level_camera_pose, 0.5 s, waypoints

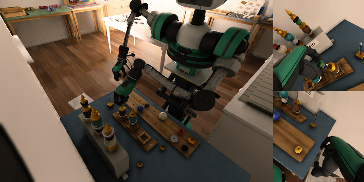R -110 626 855, 17 98 -13, -63 1 -78, 26, tips 16 18 106, 16 76 108, 7 43 74, -10 40 66, -21 39 60. L -71 536 534, 0 100 1, 76 -1 65, 22, tips 15 -29 124, 24 -67 125, 6 -66 124, -10 -43 56, -22 -42 51. Base. Camera 702, 0 66 76, 100 -1 0
R472657464517598487437501422026t500500500i500500500m500500500r500500500l500500500 L482634384500600501576499565022t500500500i500500500m500500500r500500500l500500500 B500500500

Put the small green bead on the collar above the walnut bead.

L481636386500600501576499565008t501488497i499508498m500503499r499500500l501501501
